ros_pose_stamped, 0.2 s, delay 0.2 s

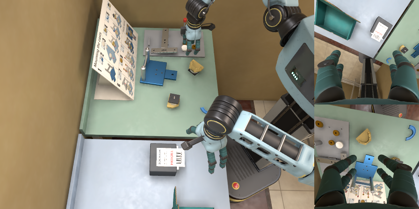R 275 -449 199, 0 2 -100, 31 95 2, 47, tips 19 -30 131, 19 33 131, -19 33 131, -19 -33 131. L 519 32 385, 0 0 -100, 0 -100 0, 112, tips 19 66 131, 19 -66 131, -19 -66 131, -19 66 131. Camera 774 197 1139, -22 -42 -88, -90 43 2
right_pose: {position: {x: 0.2749, y: -0.4490, z: 0.1985}, orientation: {x: -0.159, y: -0.987, z: -0.009, w: 0.002}}
right_gripper: {position: 0.0468}
right_thumb: {thumb_x: 0.0186, thumb_y: -0.0297, thumb_z: 0.1313}
right_index: {index_x: 0.0186, index_y: 0.0333, index_z: 0.1315}
right_middle: {middle_x: -0.0186, middle_y: 0.0333, middle_z: 0.1315}
right_ring: {ring_x: -0.0186, ring_y: -0.0333, ring_z: 0.1315}
left_pose: {position: {x: 0.5193, y: 0.0324, z: 0.3854}, orientation: {x: -1.000, y: 0.000, z: 0.001, w: 0.000}}
left_gripper: {position: 0.1117}
left_thumb: {thumb_x: 0.0186, thumb_y: 0.0661, thumb_z: 0.1310}
left_index: {index_x: 0.0186, index_y: -0.0661, index_z: 0.1310}
left_middle: {middle_x: -0.0186, middle_y: -0.0661, middle_z: 0.1310}
left_ring: {ring_x: -0.0186, ring_y: 0.0661, ring_z: 0.1310}

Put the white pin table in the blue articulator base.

right_pose: {position: {x: 0.2287, y: -0.5435, z: 0.1142}, orientation: {x: -0.235, y: -0.972, z: 0.001, w: -0.002}}
right_gripper: {position: 0.0270}
right_thumb: {thumb_x: 0.0186, thumb_y: -0.0200, thumb_z: 0.1303}
right_index: {index_x: 0.0186, index_y: 0.0194, index_z: 0.1295}
right_middle: {middle_x: -0.0186, middle_y: 0.0194, middle_z: 0.1295}
right_ring: {ring_x: -0.0186, ring_y: -0.0193, ring_z: 0.1295}
left_pose: {position: {x: 0.5191, y: 0.0318, z: 0.3856}, orientation: {x: -1.000, y: -0.001, z: 0.001, w: 0.001}}
